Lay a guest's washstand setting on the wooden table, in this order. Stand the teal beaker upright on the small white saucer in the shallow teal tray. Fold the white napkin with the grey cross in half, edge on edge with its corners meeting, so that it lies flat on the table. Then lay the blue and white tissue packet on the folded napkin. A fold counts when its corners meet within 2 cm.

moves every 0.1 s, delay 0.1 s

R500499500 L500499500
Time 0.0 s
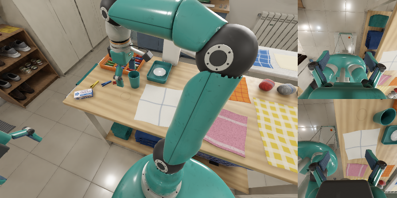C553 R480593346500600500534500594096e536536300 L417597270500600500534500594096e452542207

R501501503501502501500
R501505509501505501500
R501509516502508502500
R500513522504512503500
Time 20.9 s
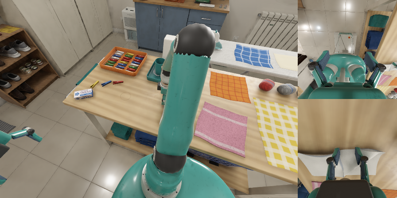C553 R526658367500600499520501598044e529545322 L417597270500600500534500594096e452542207

R500501500
R500503500
R500504499
R501504499
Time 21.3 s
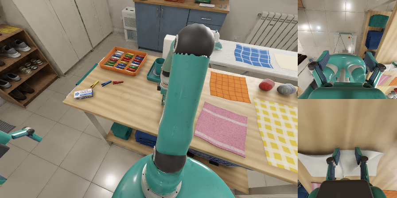C553 R525660368500600500520500598044e529545323 L417597270500600500534500594096e452542207

R500499500
hold
hold
hold
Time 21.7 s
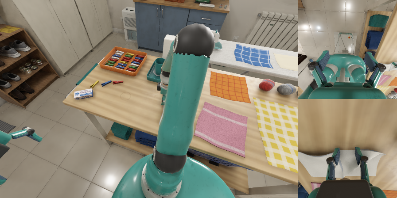C553 R525659368500600500520500598044e529545322 L417597270500600500534500594096e452542207

hold
hold
R501501499
R501502499500500500490
R501502501
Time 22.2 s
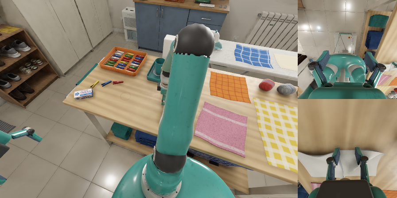C553 R526660368500600500520500598044e529545323 L417597270500600500534500594096e452542208

R501501504499500500490
R501501505499500501490
R501502503499500501490
R502501504499500500490
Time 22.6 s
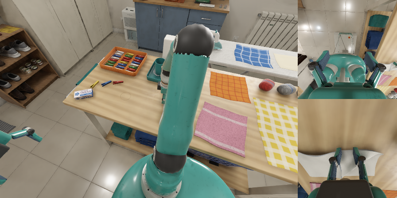C553 R526659369500600500520500598034e529546323 L417597270500600500534500594096e452542208

R502501505499500500490
R501502505500500500490
R501502505500501500490
R501502505500501500490
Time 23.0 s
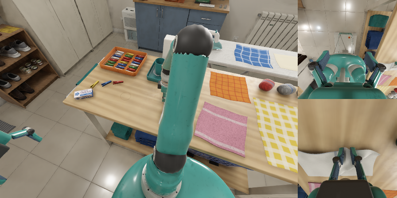C553 R526659371500600500520500598015e529546325 L417597270500600500534500594096e452542208

R501502505500500501493
R501502503500500501495
R501502501
hold
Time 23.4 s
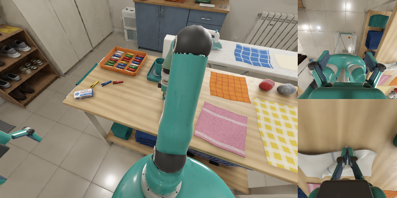C553 R527659373500600500520500598002e529547325 L417597270500600500534500594096e452542208

hold
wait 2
R503496501500502504500
R506489502501504510500
R510481504503508516500
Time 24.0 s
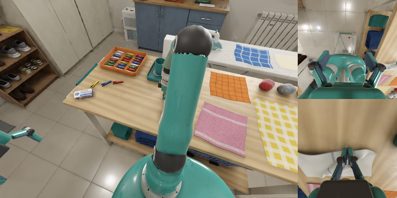C553 R527659373498600500521501598002e530547325 L417597270500600500534500594096e452542207

R513476506503512519500
R516477508501516519500
R517482509499520518500
R518488509497522515500
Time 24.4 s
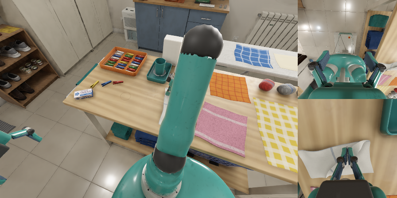C553 R532650376473596506537505593002e534545321 L417597270500600500534500594096e452542208

R518491509496523513500
R517495509494524512500
R517498510492524511500
R517502511490524510500
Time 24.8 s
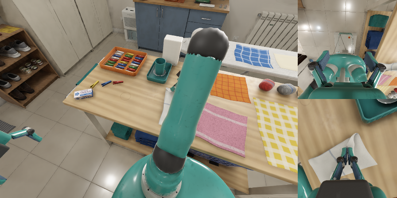C553 R540646380456589513564521574002e539548324 L417597270500600500534500594096e452542208

R517504511489523510500
R517508512487521510500
R517512513485519510500
R516516513483515511500
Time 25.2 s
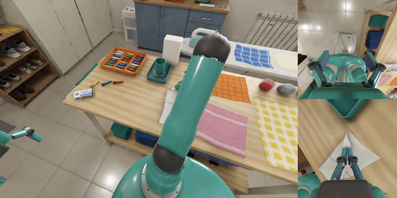C553 R547648385448584514580542543002e546555330 L417597270500600500534500594096e452542208

R513519512482510511500
R509517508485506510500
R505512505490503507500
R503505502495501503500
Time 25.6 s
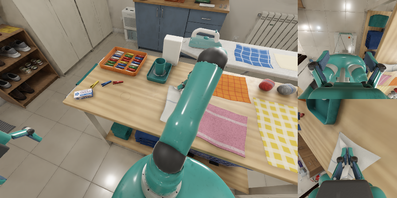C553 R553656389436577503576562517002e555571339 L417597270500600500534500594096e451542207

R501501501
hold
hold
hold
hold
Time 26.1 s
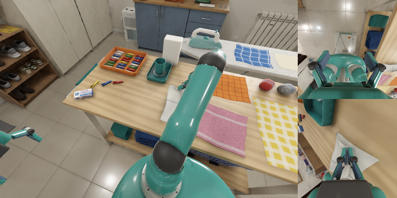C553 R554658390434576500575565513002e556575341 L417597270500600500534500594096e452542207

R497497499500500501516
R495494499500500501534
R494493499
R495493500500500500539
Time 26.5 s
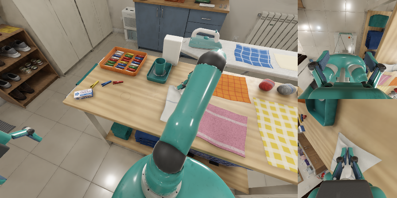C553 R552656390434575500574566513007e556574341 L417597270500600500534500594096e452542207

R501494506
R507494512501500500500
R511488514504500499500
R510479512508499497504
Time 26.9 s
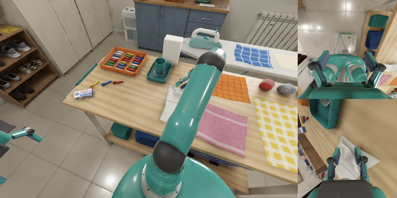C553 R553654393434575501575565514043e556574341 L417597270500600500534500594096e452542207

R501470501512493492500
R492467489514487487507
R484476481511480483500
R481488478505475481509
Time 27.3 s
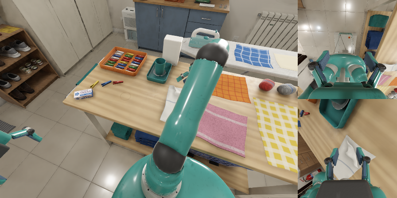C553 R553642392445583507579550535054e551564336 L417597270500600500534500594096e452542208

R481494478501473480500
R482496478500473479509
R482496478500473479500
R482495479500473479509
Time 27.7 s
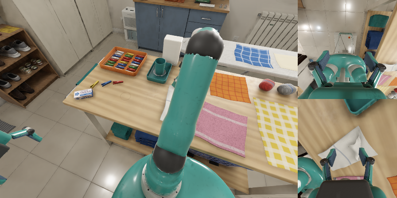C553 R544640382473596493570525567068e539551328 L417597270500600500534500594096e452542207

R482495479500474480500
R482495479500474480508
R482495480500474480500
R483495482500477482504
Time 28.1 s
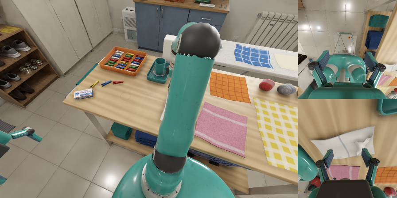C553 R536638373508599490542506590081e531543319 L417597270500600500534500594096e452542208

R487496486500482486500
R492497490500488491500
R497498494500494496500
R499499498500498499500
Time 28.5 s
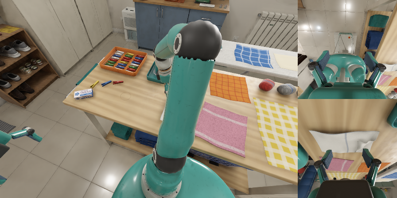C553 R531637368528596494520500598084e528540314 L417597270500600500534500594096e452542208

hold
hold
R504502502501508502490
R508506505504516504468
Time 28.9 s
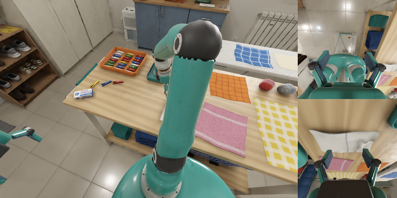C553 R531637368528596495521500598084e528540313 L417597270500600500534500594096e452542207

R512510510506525506500
R515512512508532508460
R517514513509536509460
R517516513509536509460
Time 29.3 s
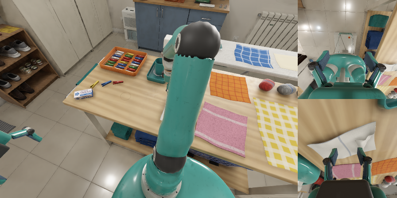C553 R536642372516599495559495581050e529542316 L417597270500600500534500594096e452542207

R515521512508531508472
R511527509506523506500
R506527504504513503500
R502523501
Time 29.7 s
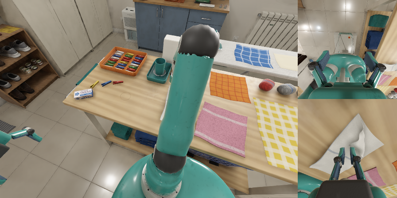C553 R542653377504600501587496550015e532546322 L417597270500600500534500594096e452542207

R500516500
R500510500
R500504500
hold
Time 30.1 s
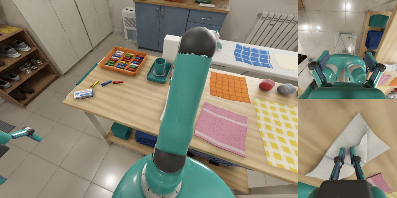C553 R542659377504600502588496548015e533549327 L417597270500600500534500594096e452542208

hold
hold
R503503501500499500516
R506504503499499500531
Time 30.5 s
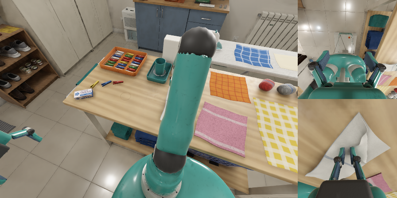C553 R542659377504600502587496548015e533549327 L417597270500600500534500594096e452542208

R508505505
R509506505500500500540
R509506505
R508506504500500499531
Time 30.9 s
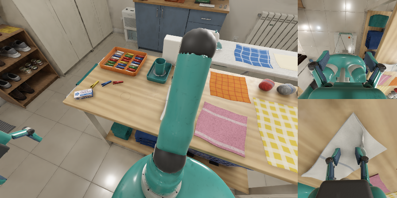C553 R545660379503600502587497549052e534550328 L417597270500600500534500594096e452542208

R508505504
R508505504500500499521
R509505504
R508506504
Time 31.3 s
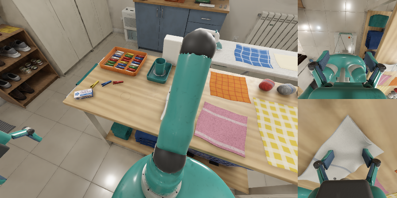C553 R549662381504600502587496549088e535552330 L417597270500600500534500594096e452542208

R505503502500499500500
hold
hold
hold
R502494501
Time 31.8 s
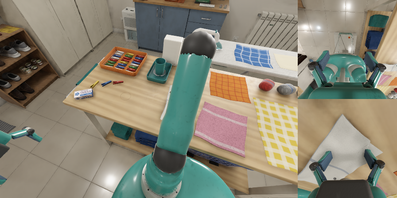C553 R550663382503600502587497549092e536553332 L417597270500600500534500594096e452542208

R503485501500499499503
R500472500499496498500
R495464497497492497500
R488466494495483495500
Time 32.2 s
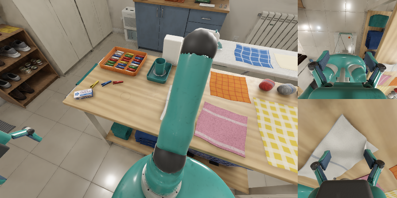C553 R550657381504600501586496551094e535551328 L417597270500600500534500594096e452542207

R482474491493475493500
R480480489492472492500
R480482489491472492500
R481483490491474493500
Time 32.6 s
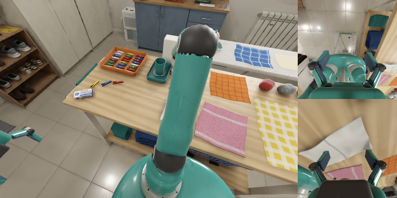C553 R544645378515599495564494577096e531545322 L417597270500600500534500594096e452542207

R483485491493477494500
R487489493495482495500
R491492495496488496500
R496496498498494498500
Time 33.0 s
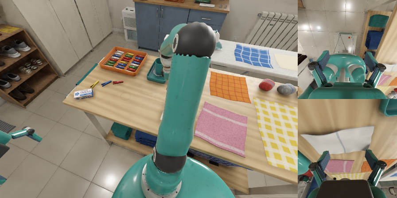C553 R536639374527596492533498594096e528543319 L417597270500600500534500594096e452542207

R499499499499498500500
hold
hold
R505502503502507502487
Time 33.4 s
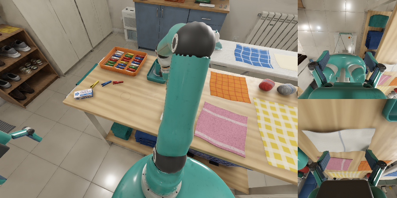C553 R535638373529595492528500596096e528543319 L417597270500600500534500594096e452542207

R511505506504516505462
R517509510506525507500
R522512512508532509460
R525513513509535510460
